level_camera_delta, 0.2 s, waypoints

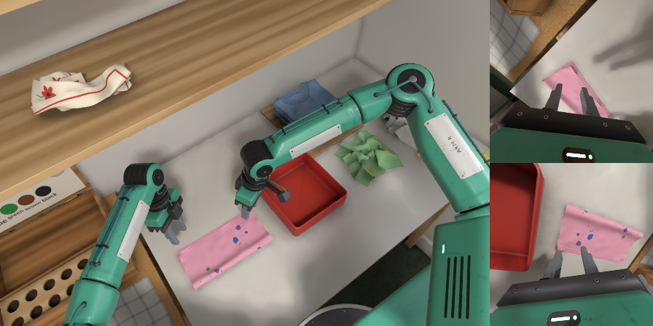R -44 850 446, -15 98 -11, -46 -17 -87, 37. L -238 850 377, 21 94 -27, 27 21 94, 37. Base. Camera 938, -5 81 58, 100 7 0

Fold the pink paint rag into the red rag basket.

R501500477506511499500 L511500507508514498503 B500500500
